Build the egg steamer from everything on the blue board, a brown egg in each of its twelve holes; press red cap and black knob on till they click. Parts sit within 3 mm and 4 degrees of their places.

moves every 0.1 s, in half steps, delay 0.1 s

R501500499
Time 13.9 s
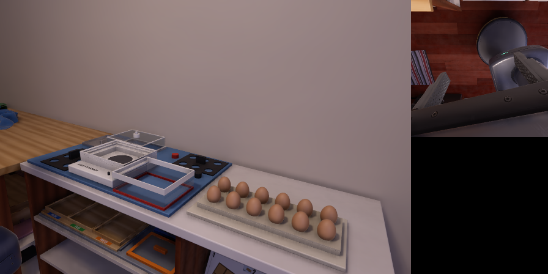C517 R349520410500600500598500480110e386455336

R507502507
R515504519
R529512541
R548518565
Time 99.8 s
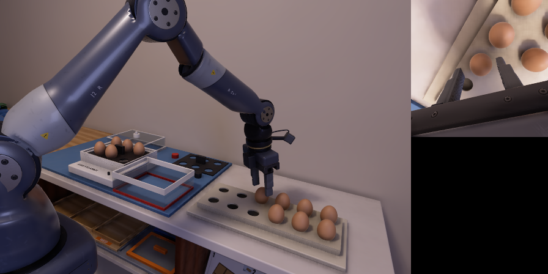C517 R544592423519598508537500407056e476484385

R498530499
hold
R498502499
hold
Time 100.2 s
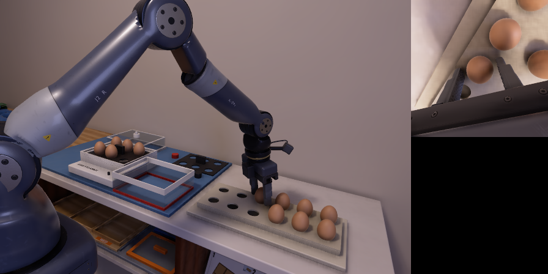C517 R544596423519598508537500407056e477486386

R498498499498500499480
hold
hold
hold
hold
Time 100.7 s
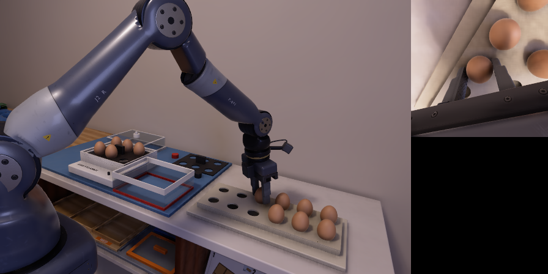C517 R544596423519598507537499407041e477486386

R498500499
R498500499503500499494
hold
R498500499500500500500
hold
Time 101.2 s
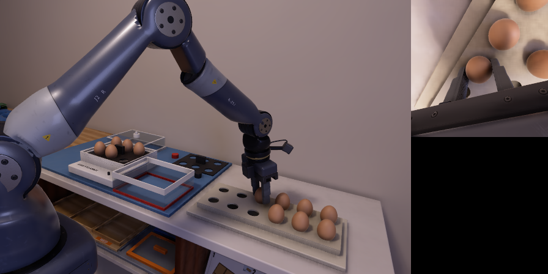C517 R544596423520598508537500407040e477486386

hold
R497488501
R497472501
R488450505
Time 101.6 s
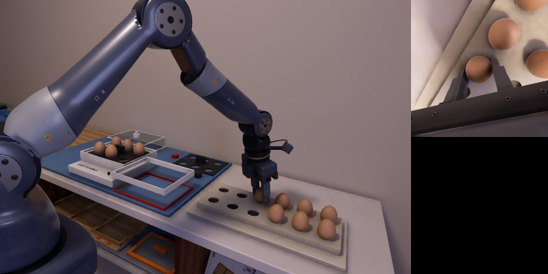C517 R544596423520598508537500407040e476485386

R471434510
R438436522
R407448531
R390462537500502500500
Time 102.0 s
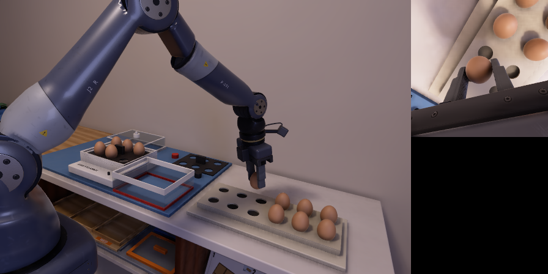C517 R535583426520598508537500407040e465475384

R386472539499504502500
R388482540
R385484541502502501500
R383486540502504501500
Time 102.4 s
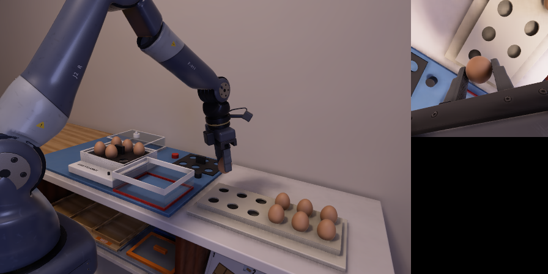C517 R514578434520598507535499406040e453469385

R383484540
R385486541500502500500
R388486540500504500500
R385486541
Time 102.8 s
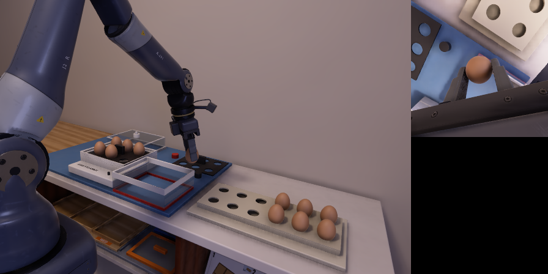C517 R486575444521598507533499405040e437463386

R386486539501502503500
R388486540501502503500
R386486539502504501500
R385490541
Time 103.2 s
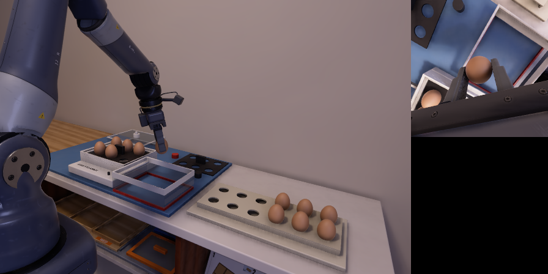C517 R464572451520598506531499405040e430462387

R388496540499502502500
R400506536499502502500
R415516529
R448522518
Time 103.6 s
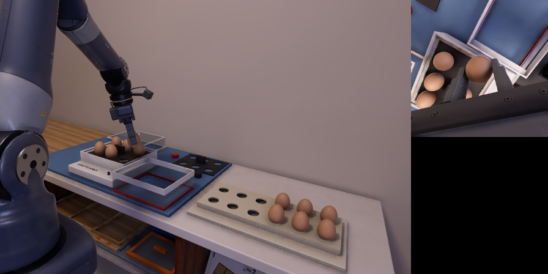C517 R440571460521598505529499404040e421463390

R476524509
hold
R500504500
R501498498502500501500
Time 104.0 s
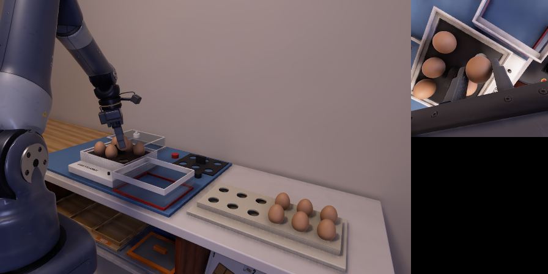C517 R433576462520598505529499404040e419465395

hold
R502500497
R502514497
R502530497
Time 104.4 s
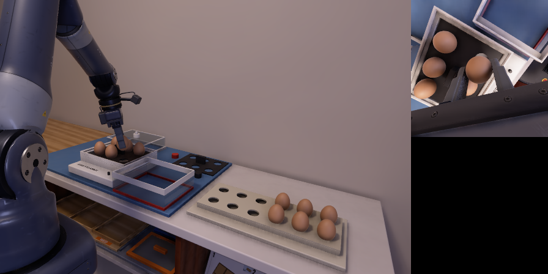C517 R433576462520598506529500404040e419465395

R501540498500502500500
R501544498
R501536498
R502524497
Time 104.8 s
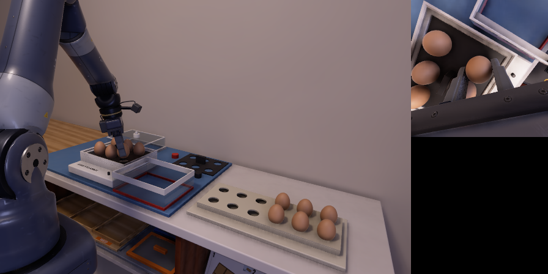C517 R433584462520598506528500404040e419468399

R502510497
R501502498502500501510
R501502498500500500509
R499502497500500500500
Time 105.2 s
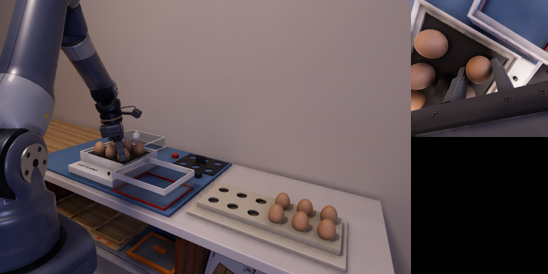C517 R433587462520598506528501404040e419469401

hold
hold
hold
R501502498
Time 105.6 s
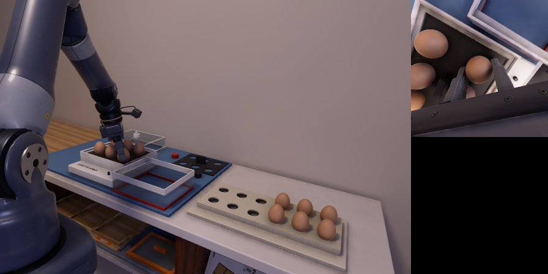C517 R433587462520598506528500404048e419469401

hold
hold
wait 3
R504498498
hold
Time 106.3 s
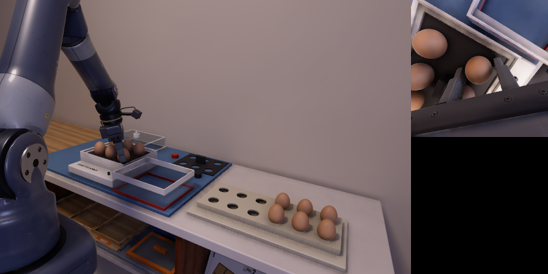C517 R433588462520598506528500404049e419469401

hold
hold
R500498500500500507500
R500498500500500516500
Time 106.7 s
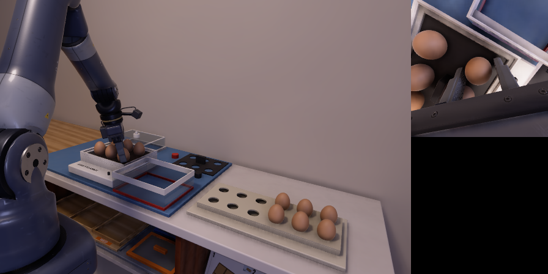C517 R433588462518598506528501404049e420469401

R501498498500500519500
R501500498500500519500
R501500498500500512500
hold
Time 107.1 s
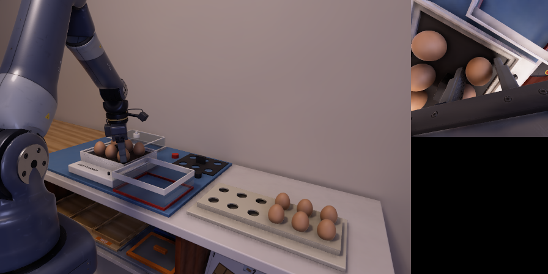C517 R433587462507600506527504404049e422469401

hold
R498498499500500500487
hold
hold
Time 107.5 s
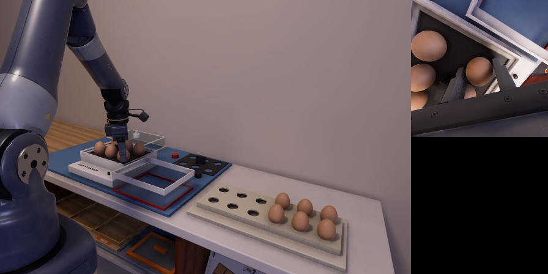C517 R433587462506600506527504404041e423469401

hold
hold
R501500498500500500494
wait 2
R502498497500500493500
R504496498500500484500
R501496498501500482500
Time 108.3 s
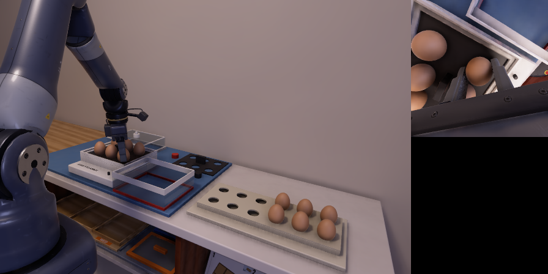C517 R433587462512599506528502404040e421469401

R501496498500500484500
R501500498500500488500
R501504498
R501504498
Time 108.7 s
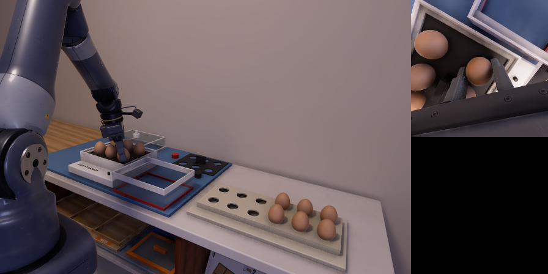C517 R433587462520598506528500404040e419469402

R501502498500500500510
R501502498500500500509
hold
hold
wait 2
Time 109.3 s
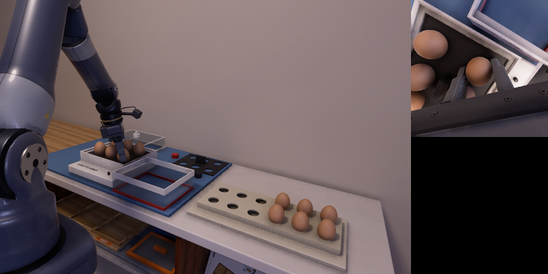C517 R433587462520598506528500404040e419469402

hold
hold
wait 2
R501496498500500493500
R502496497499500486500
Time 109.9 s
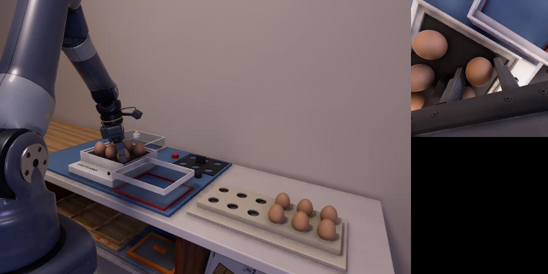C517 R433588462521598506528500404049e419469402

R501496498501500482500
R501496498501500482500
R501496498
hold
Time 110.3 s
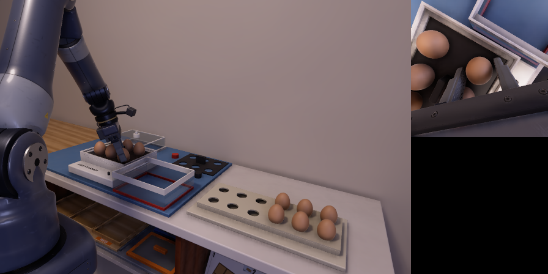C517 R433587462533594506528496404049e416470403

hold
R501498498500500500487
hold
hold
hold
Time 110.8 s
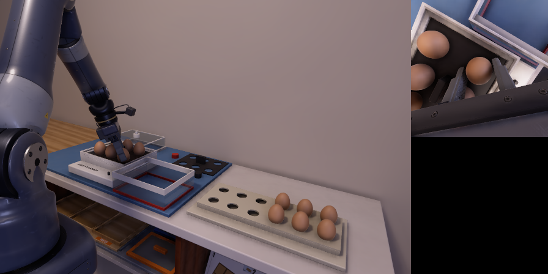C517 R433587462533594506528496404041e416469403

hold
R501500498500500500494
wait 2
R501498498500500507500
R501498498501500514500
R501496498500500519500
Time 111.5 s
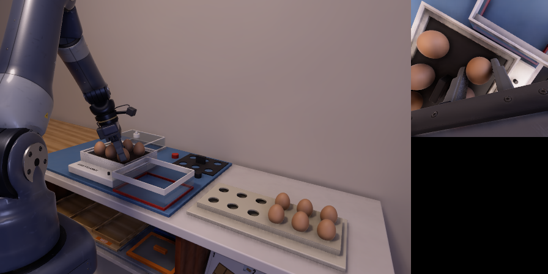C517 R433587462530595506528497404040e416469402

R499496497500500519500
R501500498500500512500
R501506498
hold
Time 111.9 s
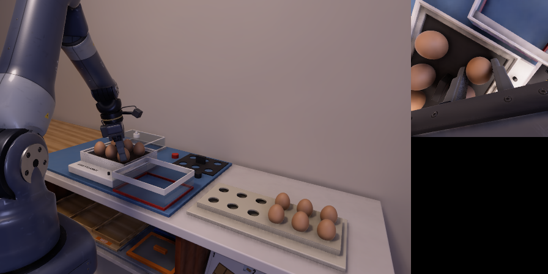C517 R433587462519598506528500404040e419469401

R501502498500500500510
R501502498500500500509
R501502498
hold
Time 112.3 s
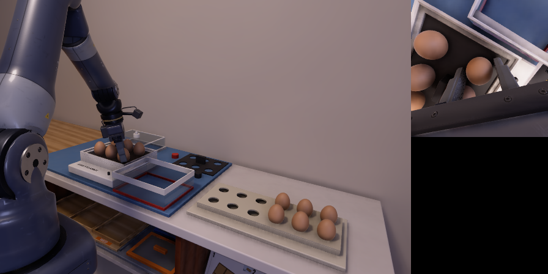C517 R433588462520598506528500404049e419469402

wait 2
R501486498
R502470497
R505444496
R515428495500504500475
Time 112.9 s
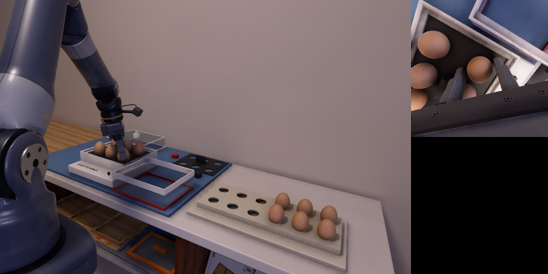C517 R433583462520598506528500404049e419466397

R547442488500518504500
R577468483499534509500
R591486480497546512500
R589496479499556513500
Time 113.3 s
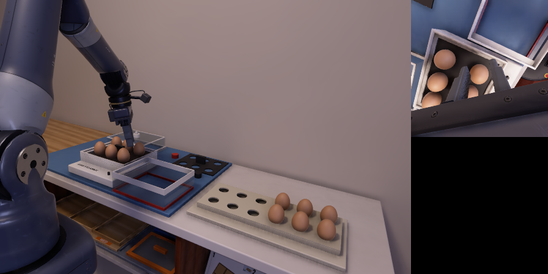C517 R445573460516599502511501401026e426464393

R584504480501558514500
R583508482502558515500
R579520484505554512500
R570530483504546509500
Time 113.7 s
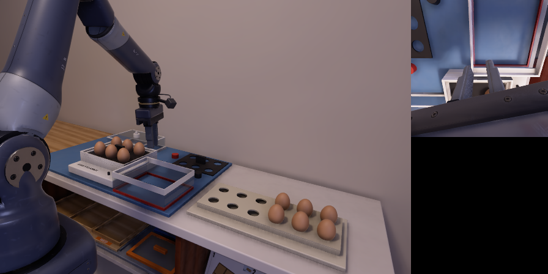C517 R463574456504600499468500405024e436467394

R546530490503528506500
R522526494502512501500
R506516497
R501506498500500500500
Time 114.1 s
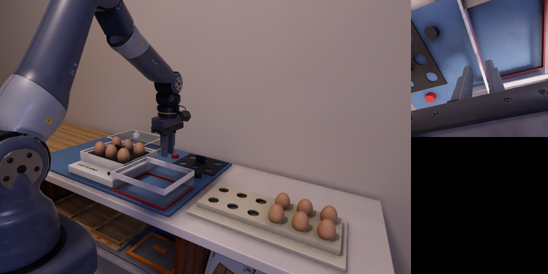C517 R472580455500600500451500413024e441470397

hold
hold
R499498497
hold
hold
R499498497
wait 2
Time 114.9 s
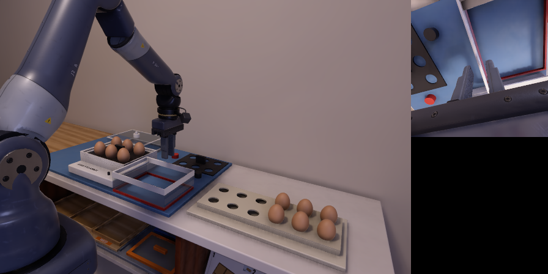C517 R472580454500600500451500413024e441470397

hold
R501510498
R503522499
R503536499
R503540499
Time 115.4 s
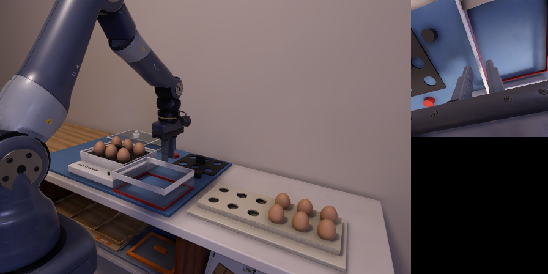C517 R472584455500600500451500413024e442471398

R501534498
R501520498
R499508497
hold
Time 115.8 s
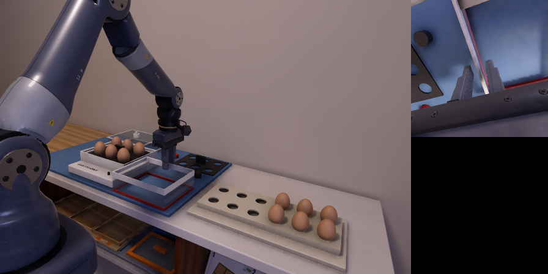C517 R472590455500600500451500413024e444473401

hold
R500498500502500501476
hold
hold
R499500497
